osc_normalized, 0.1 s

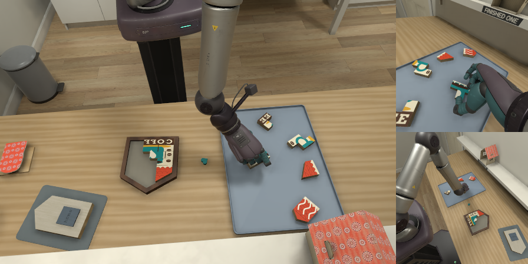R 496 233 39, -12 40 -91, 96 29 0, 32, tips 16 15 108, 16 79 109, 6 43 74, -10 40 66, -22 39 59. Base. Camera 856 9 750, -55 7 -83, 19 98 -4

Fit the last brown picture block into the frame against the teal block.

[0.001, 0.000, -0.038, 0.000, 0.000, 0.000, 0.34, 0.000, 0.000, 0.000, 0.000, 0.000, 0.000, 0.000, 0.000, 0.000, 0.000, 0.000, 0.000, 0.000, 0.000, 0.000, 0.000, 0.000, 0.000]
